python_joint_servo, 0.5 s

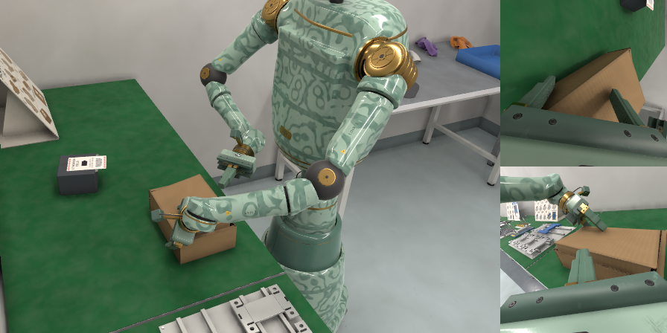R joints 41 30 -108 106 -43 -67 127, 356 14 116, 78 60 -17, 61 -79 -1, 0. L joints 46 19 -51 54 110 -74 -5, 528 85 68, 4 -70 -71, -56 -60 57, 96. Torso joints 428. Base. Camera 869 978 880, -45 -71 -54, -87 49 7
right.servo_j([0.718, 0.515, -1.887, 1.845, -0.757, -1.176, 2.220])
right.gripper.move(0.000)
left.servo_j([0.804, 0.339, -0.885, 0.940, 1.915, -1.286, -0.085])
left.gripper.move(0.096)
torso.move(0.428)
base.move(0.000, 0.000, 0.000)

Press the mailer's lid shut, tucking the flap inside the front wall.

right.servo_j([0.806, 0.706, -1.927, 1.874, -0.820, -1.330, 2.058])
right.gripper.move(0.040)
left.servo_j([0.795, 0.316, -0.883, 0.889, 1.903, -1.266, -0.127])
